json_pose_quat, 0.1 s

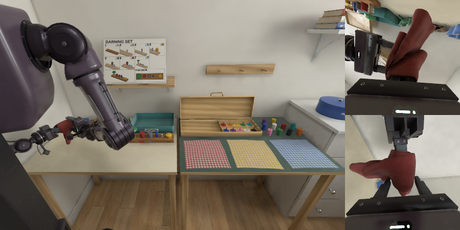R 475 -11 1003, 73 68 0, 0 0 100, 66. L 461 11 1005, 68 -73 0, 72 67 -21, 9. Base. Camera -467 -350 1482, 84 -26 -48, -30 -95 -2
{"right": {"position": [0.475, -0.011, 1.003], "rotation": [0.283, 0.283, 0.649, 0.647], "gripper": 0.066}, "left": {"position": [0.461, 0.011, 1.005], "rotation": [0.615, 0.214, 0.675, -0.348], "gripper": 0.009}, "base": [0.000, 0.000, 0.000]}

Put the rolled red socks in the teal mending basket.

{"right": {"position": [0.485, -0.002, 1.002], "gripper": 0.060}, "left": {"gripper": 0.010}}
